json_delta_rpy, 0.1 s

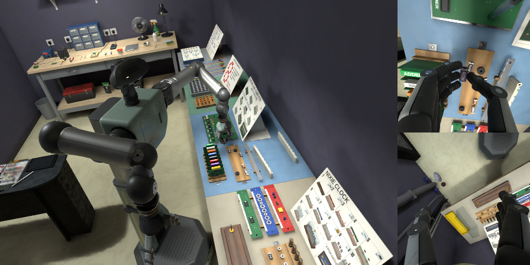R 428 -523 452, 0 0 -100, 0 100 0, 126, tips 0 -75 145, 23 74 147, 0 74 147, -23 74 147. L 342 396 101, -1 -1 -100, 86 51 -2, 11, tips 0 14 145, 23 -12 146, 0 -14 146, -23 -12 146. Base. Camera 789 -895 1188, -35 73 -59, 93 34 -13

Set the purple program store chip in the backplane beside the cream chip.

{"left": {"position": {"x": -19.1, "y": 17.0, "z": -3.7}, "rotation": {"roll": -0.1, "pitch": -0.1, "yaw": -0.5}, "grip": 0.08}}
